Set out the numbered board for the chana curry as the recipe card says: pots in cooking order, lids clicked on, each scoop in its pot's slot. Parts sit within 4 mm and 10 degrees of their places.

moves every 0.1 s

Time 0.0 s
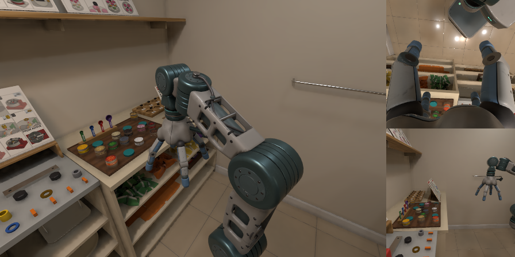C531 R489596358500600500404500471160t500407658i593500658m500593658r407500658e532557306 E483531

hold
R500498500
R500492500e500492500
R500485500e500484500
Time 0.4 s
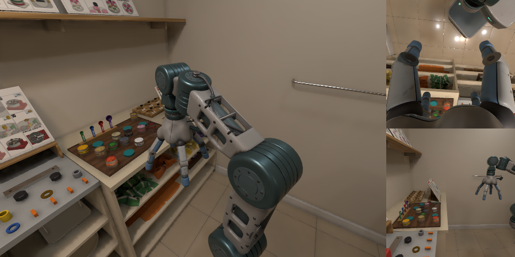C531 R489595358500600500404500471160t500407658i593500658m500593658r407500658e532557306 E483531

R500478500e500479500
R500473500e498479501
R500474500e499479501
R500478500e500479500
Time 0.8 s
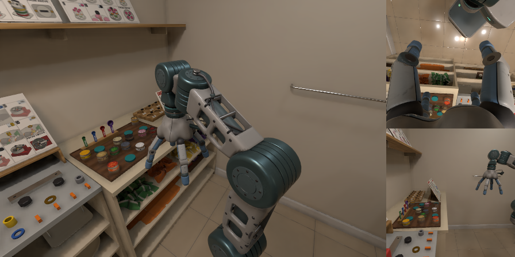C531 R488594358500600500404500471160t500407658i593500658m500593658r407500658e531558307 E483531

R500480500e501479500
R500479500e500479500
R500479500e500479500
R500480500e500479499
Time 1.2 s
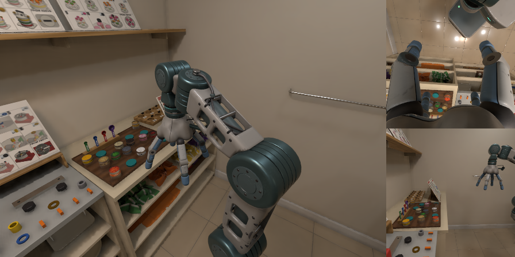C531 R488594358500600500404500471160t500407658i593500658m500593658r407500658e531558307 E483531

R500480500e500479499
R500480500e501479500
R500484500e502479499
R500491500e502485498
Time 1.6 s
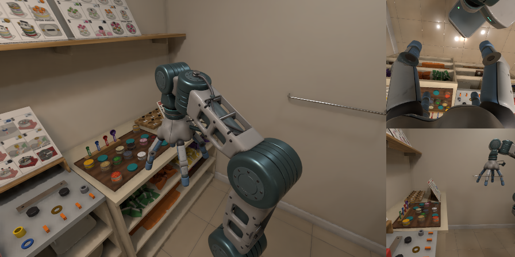C531 R488595358500600500404500471160t500407658i593500658m500593658r407500658e531558307 E483531

hold
hold
hold
hold
hold
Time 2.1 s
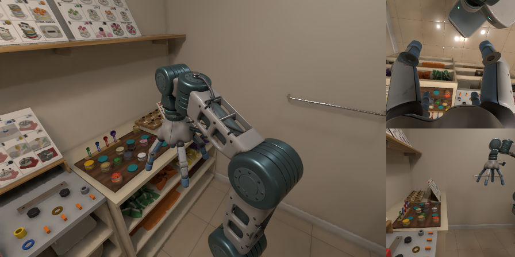C531 R488596358500600500404500471160t500407658i593500658m500593658r407500658e532557306 E483531

B502500498
B507500494
B514500489
B521500483
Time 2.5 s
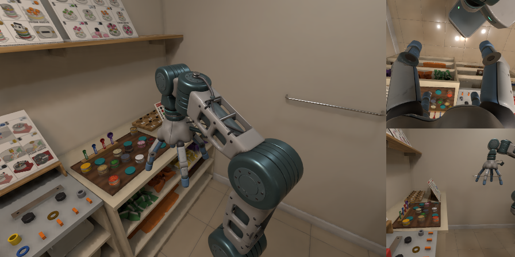C531 R488595358500600500404500471160t500407658i593500658m500593658r407500658e532557307 E483531

B527499477
R501500501 B533499472
B539499469
B545499466
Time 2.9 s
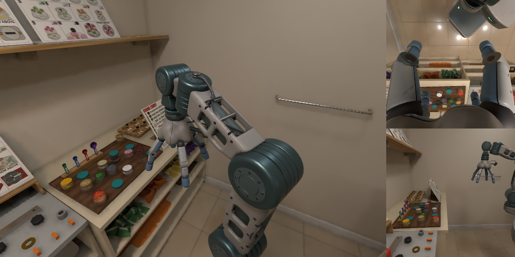C531 R489596358500600500404500471160t500407658i593500658m500593658r407500658e532557304 E483531

B550498460
B554498456
R501500501 B559497453
B563497451
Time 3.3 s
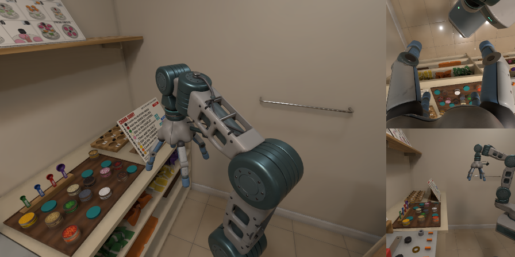C531 R489595358500600500404500471160t500407658i593500658m500593658r407500658e532557303 E483531

B566497448
B568497447
B570496444
B572496443
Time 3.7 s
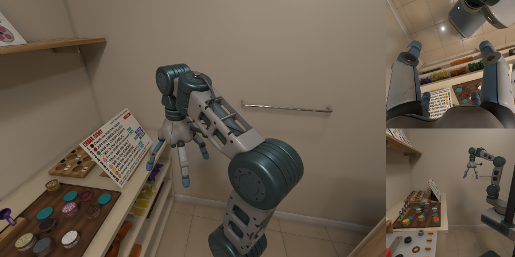C531 R489596358500600500404500471160t500407658i593500658m500593658r407500658e532557302 E483531

B572496443
B572496443
B572496443
B571496445
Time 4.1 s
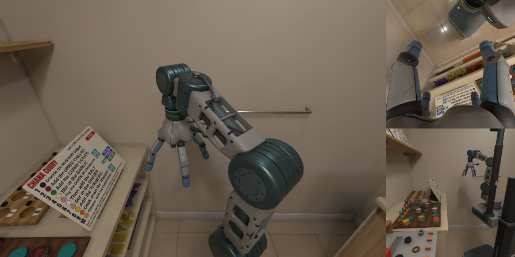C531 R489596358500600500404500471160t500407658i593500658m500593658r407500658e532557302 E483531

B570496446
B567496447
B564497450
B561497454
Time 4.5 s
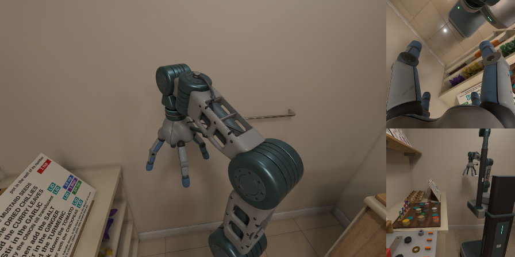C531 R489596358500600500404500471160t500407658i593500658m500593658r407500658e532557303 E483531

B557497456
B552497458
B547498464
B542498469
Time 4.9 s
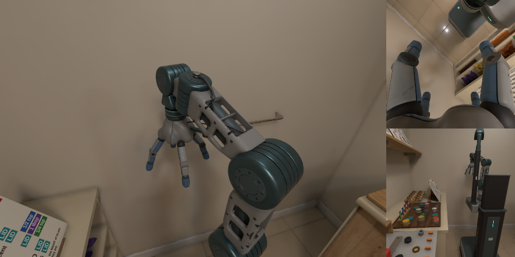C531 R489596358500600500404500471160t500407658i593500658m500593658r407500658e532557304 E483531

B536498473
B530499477
B523499483
R499500498 B517499488
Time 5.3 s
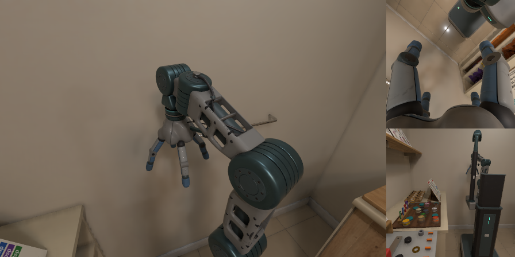C531 R489596358500600500404500471160t500407658i593500658m500593658r407500658e532557305 E483531

B511499492
hold
B502499502
R500499499 B503499507
